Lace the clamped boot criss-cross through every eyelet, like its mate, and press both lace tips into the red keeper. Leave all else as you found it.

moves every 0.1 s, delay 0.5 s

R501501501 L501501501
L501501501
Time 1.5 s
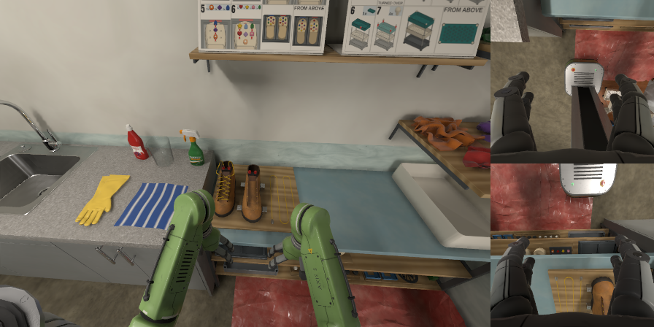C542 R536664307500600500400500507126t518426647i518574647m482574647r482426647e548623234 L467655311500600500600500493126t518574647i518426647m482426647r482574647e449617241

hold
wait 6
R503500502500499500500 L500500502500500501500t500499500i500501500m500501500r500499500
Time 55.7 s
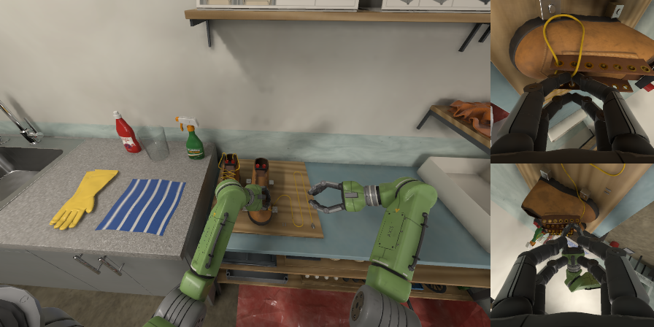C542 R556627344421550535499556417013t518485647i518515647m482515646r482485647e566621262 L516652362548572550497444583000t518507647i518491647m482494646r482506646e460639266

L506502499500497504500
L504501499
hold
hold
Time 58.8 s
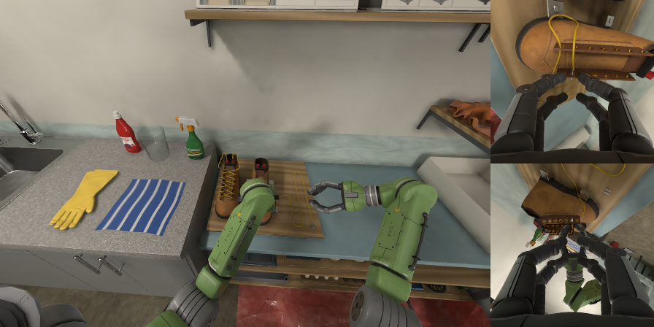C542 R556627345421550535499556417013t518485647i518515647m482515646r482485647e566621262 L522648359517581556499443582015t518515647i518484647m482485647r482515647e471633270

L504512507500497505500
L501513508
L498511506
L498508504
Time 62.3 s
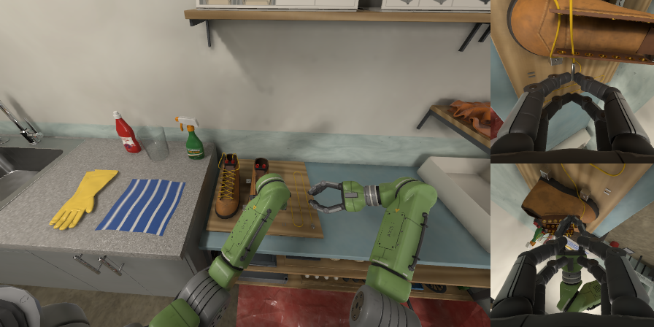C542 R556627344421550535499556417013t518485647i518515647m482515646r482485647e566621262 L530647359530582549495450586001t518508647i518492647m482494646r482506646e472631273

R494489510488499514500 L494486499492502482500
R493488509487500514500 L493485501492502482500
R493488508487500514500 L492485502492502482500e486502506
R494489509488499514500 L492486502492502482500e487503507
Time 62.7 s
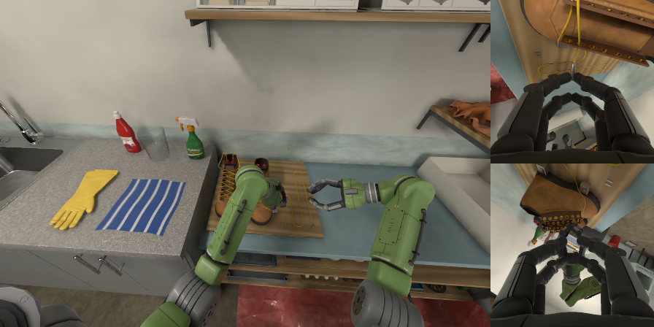C542 R554624347416545530494547412013t518485647i518515647m482515646r482485647e568618266 L529640356552576538486464592001t519508647i518492647m482494646r482506646e466631274

R494489509488499514500 L493486502492502483500
R494489509488500513500 L493486503492502483500
R494489508488500514500 L492487503492502482500
R493489508488499514500 L492486502492502482500
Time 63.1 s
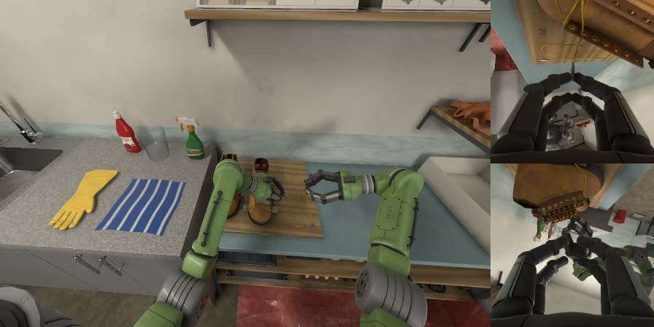C542 R550619351408532522487528405013t518485647i518515647m482515646r482485647e570613272 L526633356572564528480480596001t519508647i518492647m482494646r482506646e460631275

R492489508487499514500 L493486502492502482500
R492490508487500514500 L493486503492502482500
R490492507488500514500e494499505 L493487503492501482500
R486493506488499514500e492500503 L493487502492501482500
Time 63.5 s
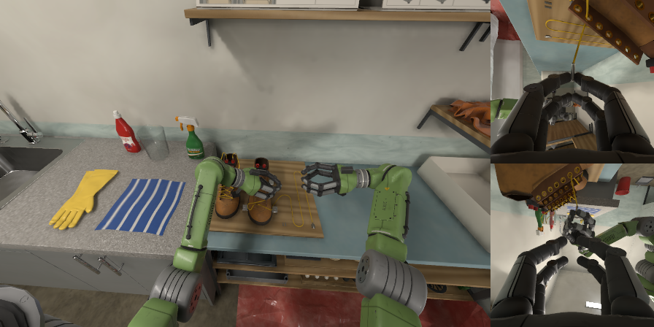C542 R547613355403515516485507401013t518485647i518515647m482515646r482485647e572610277 L523626358587546519480497598001t519508647i518492647m482494646r482506646e456631278

R482496503488499513500e489504500 L493486501493502482500
R480501501489500511500e487509496 L493487501493502482500
R479503499492500510500e486510494 L494486502492502482500
R480505498493500509500e486509493 L494487502492502482500
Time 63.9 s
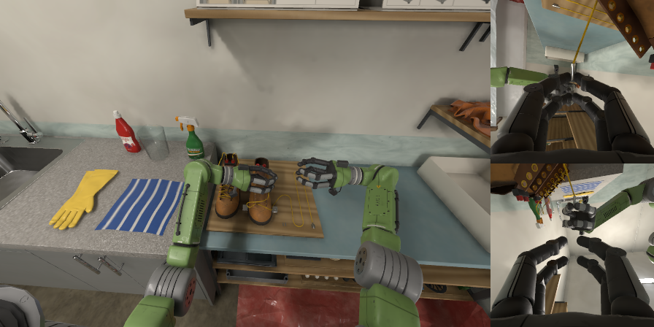C542 R543609358401498514487486402013t518485647i518515647m482515646r482485647e571609281 L520620359596524512484514598001t519508647i518492647m482494646r482506646e453632279

R481506497493500508500e487508493 L494486502492502482500
R481506497494500507500 L494487501492502482500
R486504498496500505500 L496490501494501486500
R494502498 L499496500
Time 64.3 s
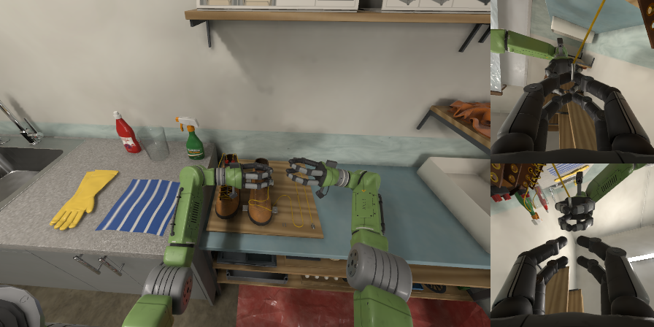C542 R534608360402483514492469405013t518485647i518515647m482515646r482485647e567612280 L516614360600499509492529595000t519508647i518492647m482494646r482506646e451633280

R500501499499500501500
hold
hold
hold
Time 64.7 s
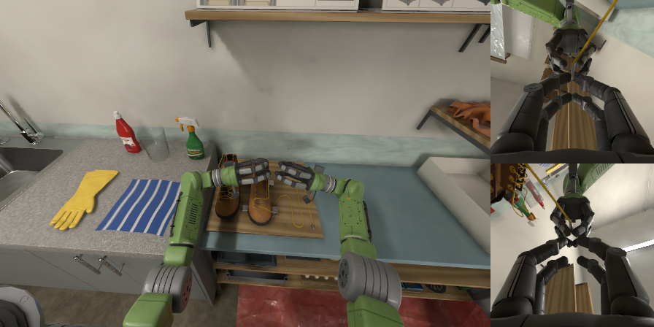C542 R526610359404475516495460408013t518485647i518515647m482515646r482485647e562615277 L513608361597476508503540592000t519508647i518492647m482494646r482506646e451634280

hold
hold
hold
hold
L501499498
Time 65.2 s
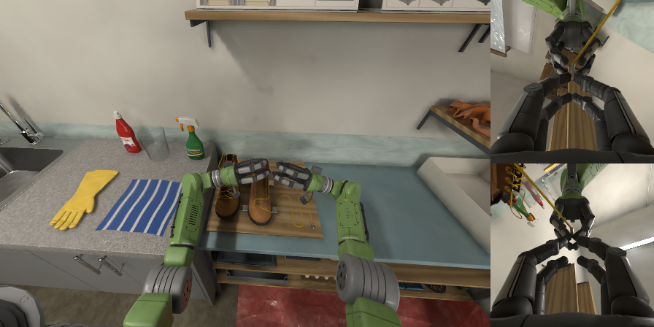C542 R526610359405474516496459409013t518485647i518515647m482515646r482485647e562615277 L513607361596475508503540591000t519508647i518492647m482494646r482506646e451634280

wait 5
R497501498
R493502498
R492502498
R492502498
R492503497
R493503497
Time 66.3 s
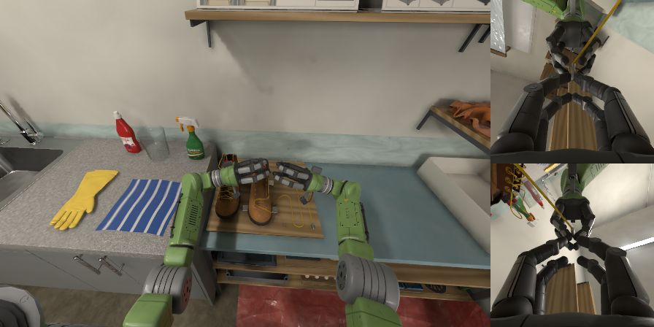C542 R526610359405474516496459409013t518485647i518515647m482515646r482485647e562615277 L513607361597475508503541591000t519508647i518492647m482494646r482506646e450634280

R496502498
hold
hold
hold
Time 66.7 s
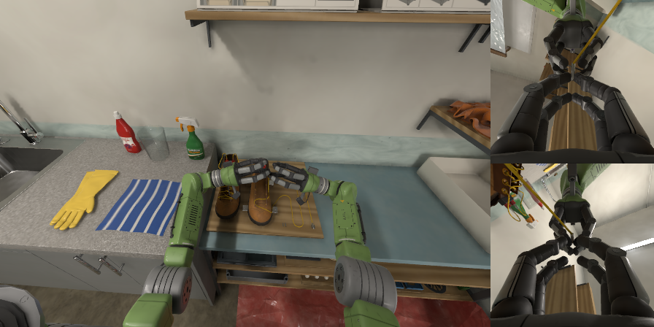C542 R522611359405474516496459409013t518485647i518515647m482515646r482485647e560616276 L513607361596475508503540591000t519508647i518492647m482494646r482506646e451634280

Rt500505500i500494500m500496500r500505500
hold
Rt500505500i500494500m500496500r500506500
Rt500505500i500494500m500496500r500506500
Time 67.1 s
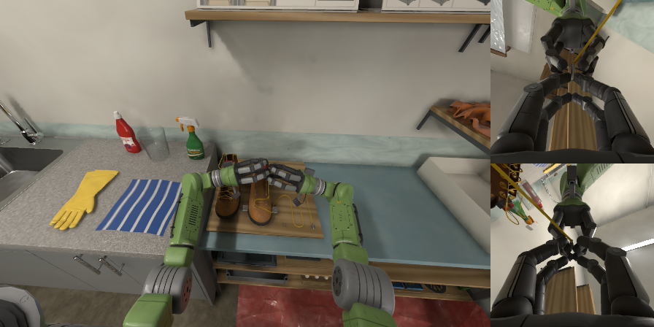C542 R520611359405474516496459409013t518485647i518515647m482515646r482485647e559617275 L513607361597475508503540591000t519508647i518492647m482494646r482506646e451634280

Rt500501500i500494500m500496501r500506500
Ri500499499m500496500r500506499
Rt500500499m500495500r500506499
Rm500494499r500506499
Rm500494499
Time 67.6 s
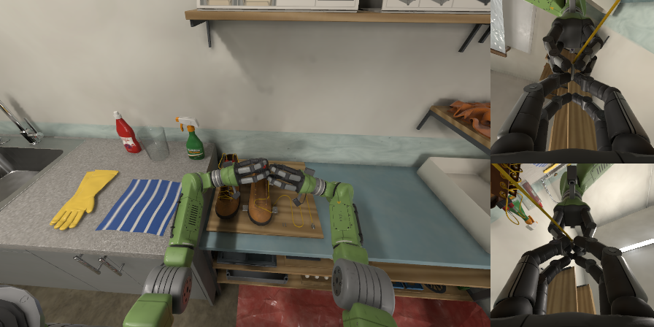C542 R520611359405474516496459409002t518491647i518509648m482510646r482492647e559617275 L513607361596475508503540591000t519508647i518492647m482494646r482506646e451634280

Rm500493499r500505499
Rt500501499i500498499m500496498r500504498
Rt500505498i500492497m500490495r500510495
Rt500507497i500490496m500488494r500512494
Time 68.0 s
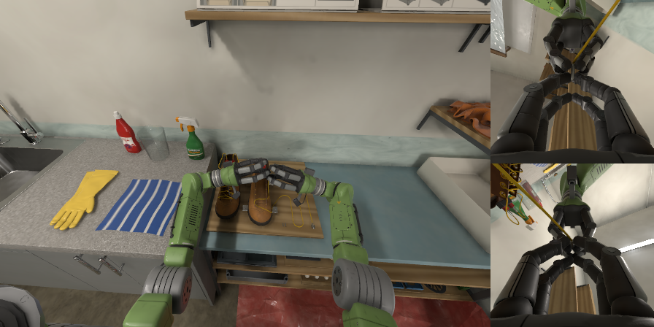C542 R520611359405474516496459409004t518490647i518509647m482508648r482495647e559617275 L513607361597475508503540591000t519508647i518492647m482494646r482506646e451634280

hold
Rt500506498
Rm500489495
hold
hold
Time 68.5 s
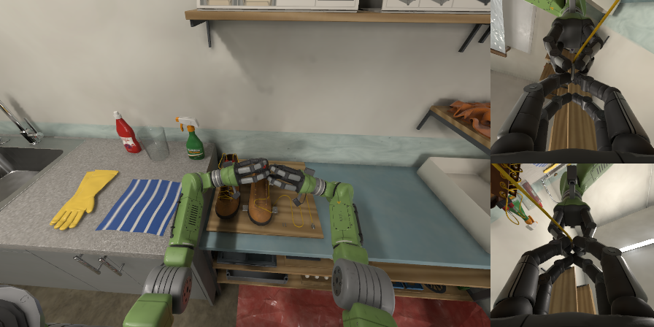C542 R520611359405474516496459409001t518491646i518508646m482507648r482496647e559617275 L513607361597475508503541591000t519508647i518492647m482494646r482506646e451634280

Lt500496498i500505498m500504498r500496498
Lt499500500i500501500m500501500r500499500
Lt500501500i500499500m500499500r500501500
Lt500502500i500499500m500498500r500502500
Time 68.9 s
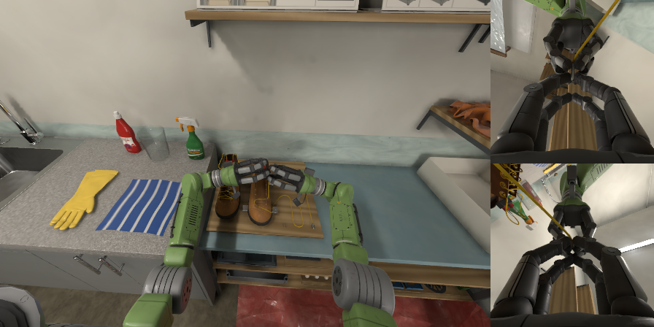C542 R520611359405474516496459409001t518491646i518508646m482507647r482496647e559617275 L513607361597475508503540591000t519508647i518492647m482494646r482506646e451634280

Lt500502500i500498500m500498500r500502500
Lt500503500i500497500m500497500r500503500
Lt500505499i500495499m500494500r500506500
Lr500506500
Lt500502500
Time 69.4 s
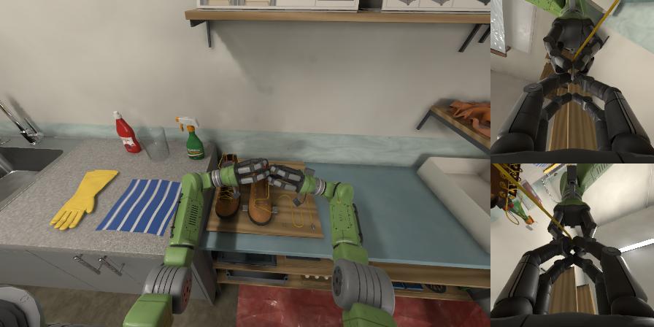C542 R520611359405474516496459409001t518491646i518508646m482507647r482496647e559617275 L513607361597475508503540591003t518510647i518490647m482493646r482507646e451634280

Li500499500
Lm500499500
hold
hold
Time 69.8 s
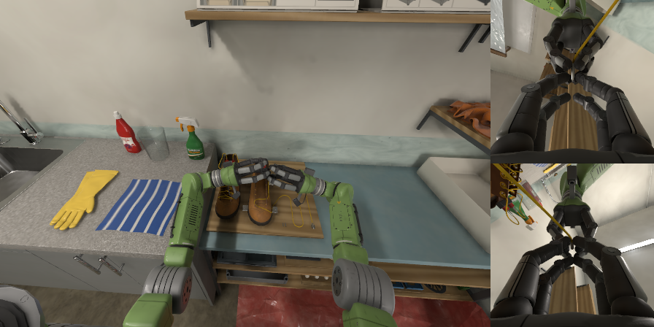C542 R520611359405474516496459409001t518491646i518508646m482507647r482496647e559617275 L513607361596475508503540591011t518514647i518487647m482488646r482511646e451634280

R508490501500502499500t500509496i500486494m500483492r500517492 L493502498
R515478502500504497500t500514493i500479489m500477487r500523487 L483505497501500500500
R521468503500507496500m500476487r500524487e504487493 L477507496505499504500e494502499
R525462504499509495500t500514493i500479489 L476508495509499508500e489503502
R527458505498509494500 L478509494511499510500e489501504
R527458505498509494500 L481509495512499511500e490498504
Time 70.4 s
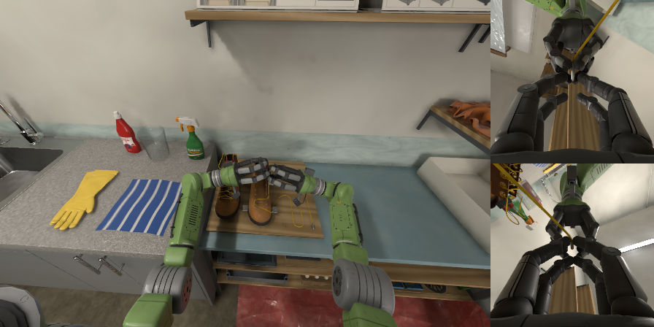C542 R520611359405475516495459409001t518491646i518508646m482507647r482496647e560616275 L513607361597475508503540591014t518515647i518485646m482486646r482515646e450634280

R527457506499509495500 L483507495513499512500
R527458505499509495500e508488501 L483507495514499513500
R527458505499509495500e509490503 L483508495514499513500e491498503
R527458505499510494500e510489506 L483508495513499512500e492497501
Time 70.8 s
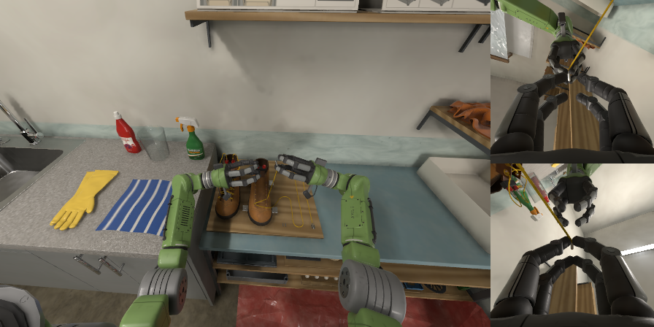C542 R529597361405482527483459411000t518492646i518508646m482507647r482497647e563610272 L503610360598481507499532595014t518515647i518485646m482486646r482515646e446635279

R527458505499510494500e511486508 L483508494513499512500e492496500
R527458505499510495500 L483508494513499512500e493498499
R527457505499509495500 L483507494513499512500
R527459505499509495500 L484508494513499512500
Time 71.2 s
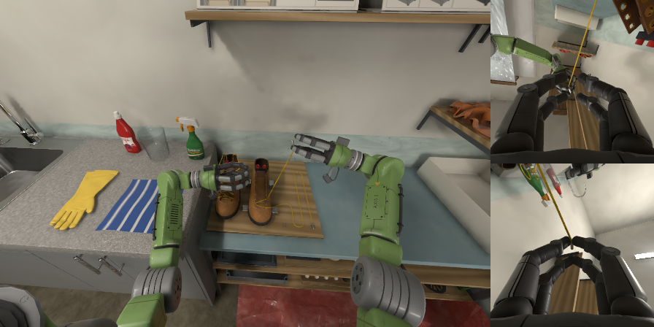C542 R540578364409490539468459415000t518492646i518507646m482507647r482497647e567604273 L495614358600498507493512599014t518515647i518485646m482486646r482515646e443634280

R527458505499510494500 L483509495514499513500
R527458505499510494500 L483508494514500513500
R527458505499510495500 L483508494513499512500
R527459505499510495500 L484508494513499512500
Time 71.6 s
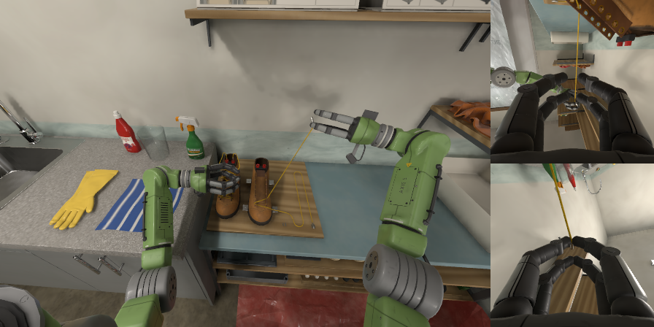C542 R551561367414499552453460421000t518492646i518507646m482507647r482497647e573596276 L487618356599513510491492599014t518515647i518485646m482486646r482515646e441634278

R525462504499509495500 L484508494513499512500
R523466504499509495500 L484508494513499512500
R519473503499507496500 L484508494513499512500
R514478502500505497500 L486507495511499511500
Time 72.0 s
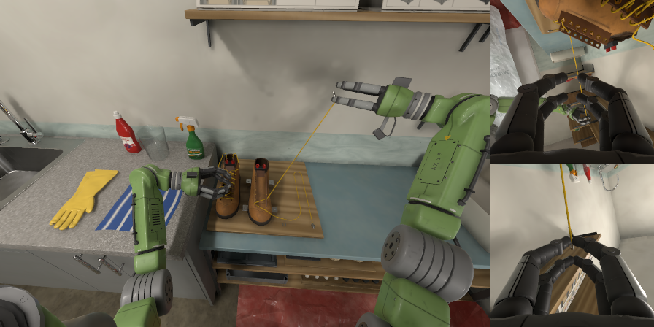C542 R563543370422507562440464429000t518492646i518507646m482507647r482497647e579583280 L479622355595528516493470595014t518515647i518485646m482486646r482515646e439634276

R512483502500504498500 L492504497507500507500
R510486502500503499500 L498502498
R509489501500503500500
R508491500500502500500
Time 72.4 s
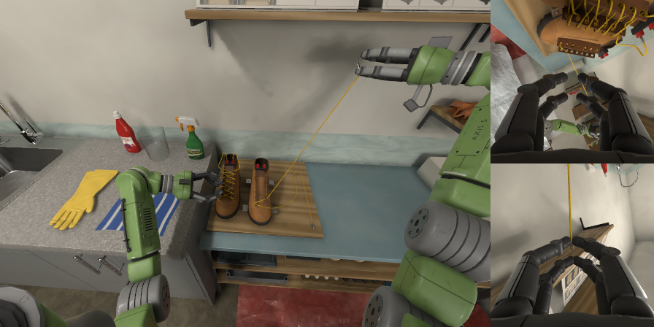C542 R573527373431514571429468438000t518492646i518507646m482507647r482497647e584570282 L471626353588540524498451587014t518515647i518485646m482486646r482515646e438636272

R507491500500501499500e498488500 Le498500501
R506491500500501499500
R505494499
R503499499500501500500
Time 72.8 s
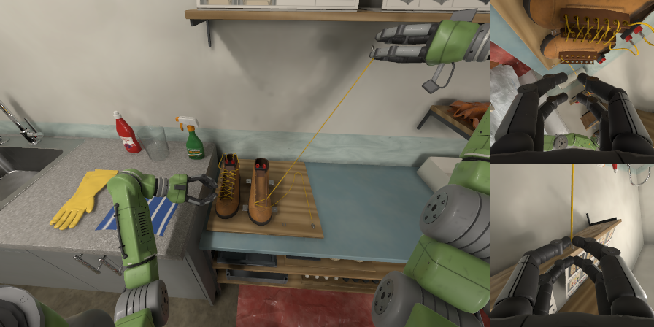C542 R577520374435516574425469441000t518492646i518507646m482507647r482497647e586564283 L467627352585545528502444583014t518515647i518485646m482486646r482515646e438636271

hold
hold
hold
L501500499
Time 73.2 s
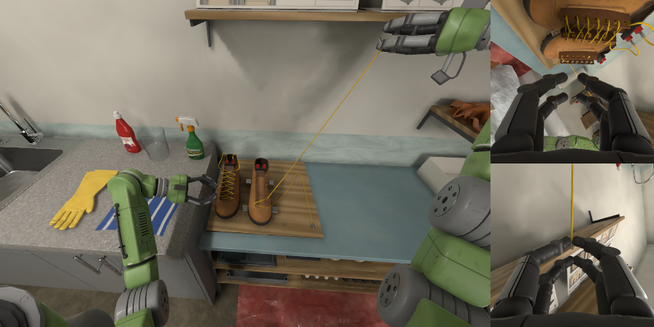C542 R579516374436517575424470443000t518492646i518507646m482507647r482497647e587559283 L467627352585545528502444583014t518515647i518485646m482486646r482515646e438637271

hold
hold
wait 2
R498511499501499498500
R493524501501497495500t500513494i500481491m500478489r500521488
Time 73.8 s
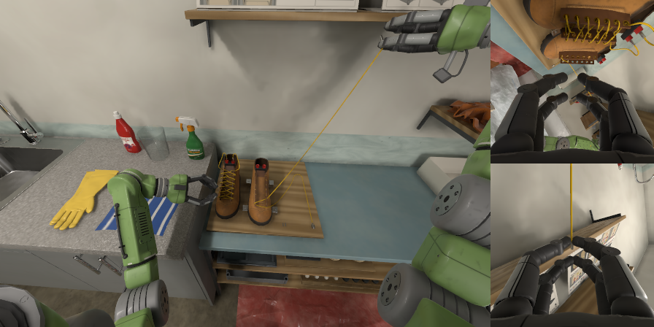C542 R580516375437517576423470443000t518492646i518507646m482507647r482497647e587560283 L467627352585545528502444583014t518515647i518485646m482486646r482515646e438636271

R489537502502496492500t500511495i500483492m500480490r500519490
R486545503502495489500i500484492m500481490r500518490
R484550503502494488500t500510496i500485493m500482491r500518491
R483551503502494488500r500517491
R484552502502494488500i500486493m500483491
R483551502502494488500t500509496m500483492
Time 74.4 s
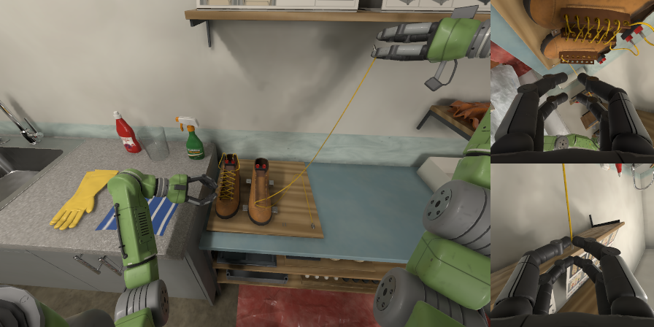C542 R576525375436520574423476440000t518492646i518508646m482507647r482496647e585566284 L467627352585545528502444583014t518515647i518485646m482486646r482515646e438636271

R483551503502494488500r500516492
R483551503502494489500i500486494e483524498
R483551503502494489500e483522496
R484550503502494488500e484523498 Le499498500
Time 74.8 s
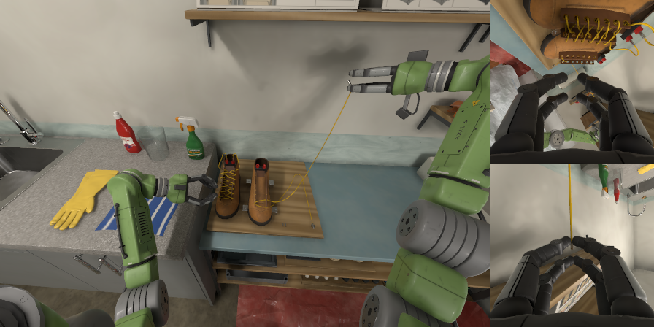C542 R568550377435531569426494433000t518491646i518508646m482507647r482496647e580579284 L467627352585545528502444583014t518515647i518485646m482486646r482515646e438636271

R484550503502494488500
R483550502502494488500
R483552502502494488500
R483550503503494488500
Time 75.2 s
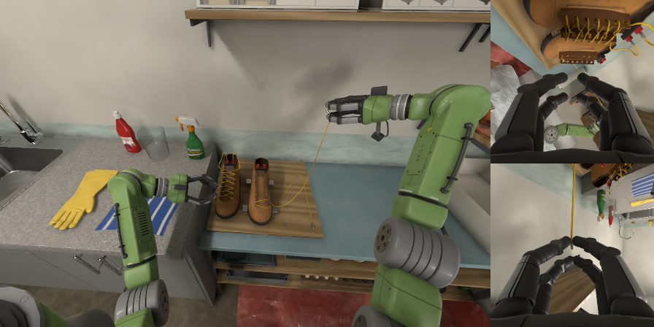C542 R560571379435539565432508427000t518491646i518508647m482507647r482496647e574590282 L467626352585545528502444583014t518515647i518485646m482486646r482515646e438636271

R483551503502494489500
R483551502502495488500
R481549500503495487500
R479546496503494487500
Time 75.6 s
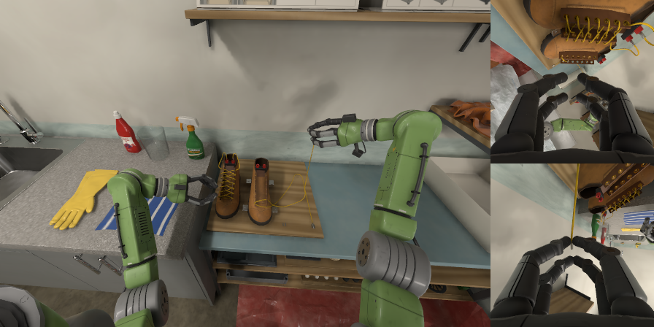C542 R553591380437548561440520422000t518491646i518508647m482507647r482496647e568601281 L467627352585545528502444583014t518515647i518485646m482486646r482515646e438636271

R476542491503493485500
R474537486503492484500
R472531482503492484500
R471527479503492484500
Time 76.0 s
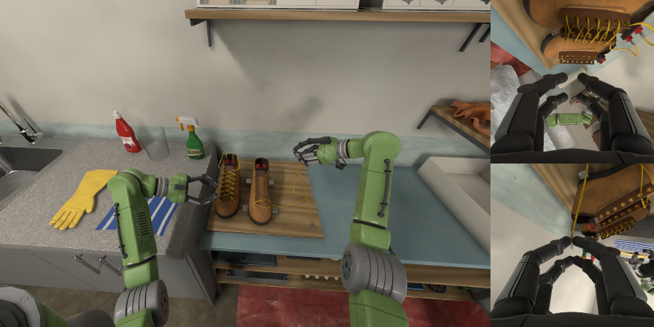C542 R546613382442557558452533419000t518491646i518508647m482507647r482496647e562611279 L467627352585545528502444583014t518515647i518485646m482486646r482515646e438636271

R471524477504492484500
R471522478503493485500
R471519483502494487500
R472514489502495490500
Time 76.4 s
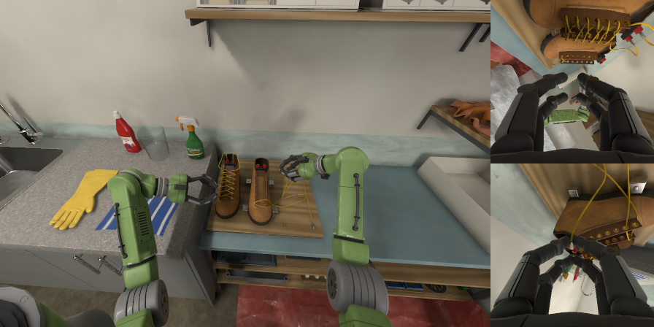C542 R534629377450567555470546416000t518491646i518508647m482507647r482496647e555619273 L467627352585545528502444583014t518515647i518485646m482486646r482515646e438636271

R474510494501497494500
R477509496501498496500
R485511497
R493514497500499499500
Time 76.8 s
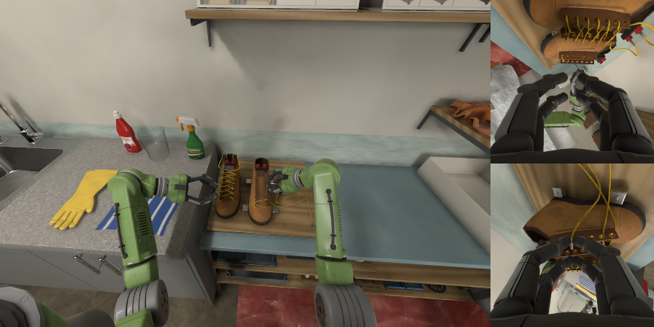C542 R522639368460575553490554416000t518491646i518508647m482507647r482496647e548625265 L468627352585545528502444583014t518515647i518485646m482486646r482515646e438636271

R499516497
R501515497
R501509497
R501503498
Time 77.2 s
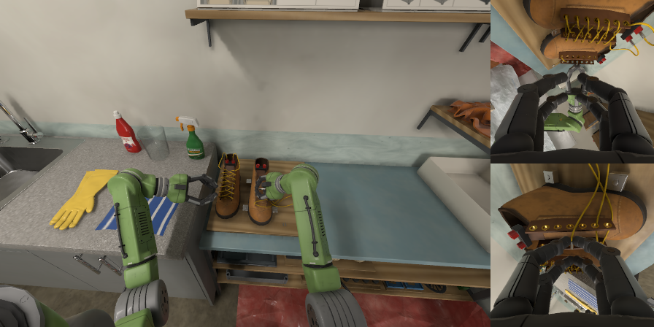C542 R512643367464577553497556417000t518491646i518508647m482507647r482496647e544627263 L468627352585545528502444583014t518515647i518485646m482486646r482515646e438636271

R501500499501500500500
hold
hold
hold
